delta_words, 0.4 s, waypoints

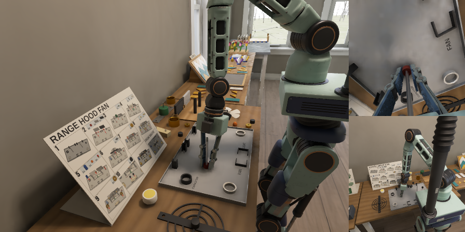R 95 504 642, -12 98 -17, 82 0 -57, 22. Base. Camera 535, -2 44 90, 100 5 0

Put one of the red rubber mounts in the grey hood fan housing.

R away 1 tipaway 0 open 11 B500500500
